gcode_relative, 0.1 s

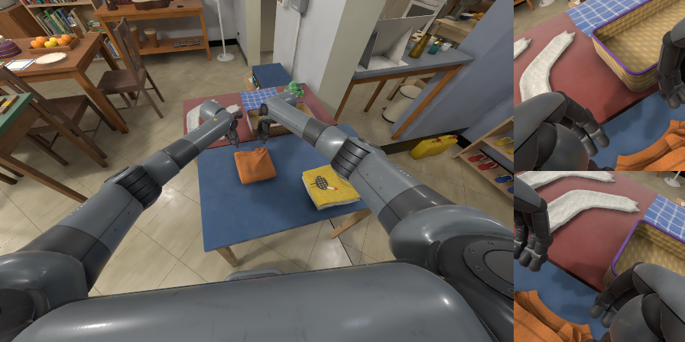R 709 -95 69, -34 18 -92, 93 23 -30, 23, tips 17 27 123, 25 66 124, 6 66 124, -14 67 121. L 699 31 67, -27 -28 -92, -95 -5 30, 23, tips 17 -27 123, 25 -66 125, 6 -66 124, -14 -67 121. Camera 122 -8 649, 57 -6 -82, -10 -99 0

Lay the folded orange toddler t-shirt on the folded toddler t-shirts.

T1 G91 G1 X0.7 Y-1.3 Z4.1 A0.1 B-1.3 C0.4 S23.6
T2 G91 G1 X0.4 Y1.5 Z4.6 A0.3 B-1.4 C-0.2 S24.5
